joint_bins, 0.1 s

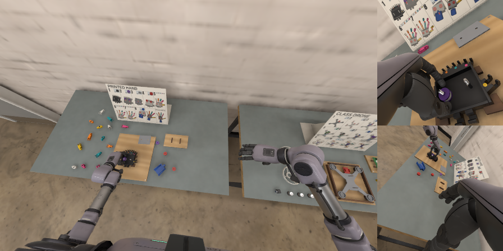R joints -12 54 130 82 -76 -48, 341 -299 299, 0 0 -100, 18 98 1, 96, tips 15 -12 123, 26 105 124, 5 106 125, -16 106 122, -40 102 103. L joints -26 28 84 14 -20 21, 300 480 31, 5 0 -100, -98 -20 -5, 18, tips 16 -23 125, 22 -69 125, 5 -43 74, -11 -40 66, -27 -38 60. Torso joints 705. Base. Camera 218 7 944, 39 4 -92, 11 -99 0

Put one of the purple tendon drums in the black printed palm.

128 128 128 128 128 128 255 128 128 128 128 128 128 128 128 128 128 128 128 128 128 128 126 130 135 125 124 134 64 128 128 128 128 128 128 128 128 128 128 128 128 128 128 128 128 128 128 128
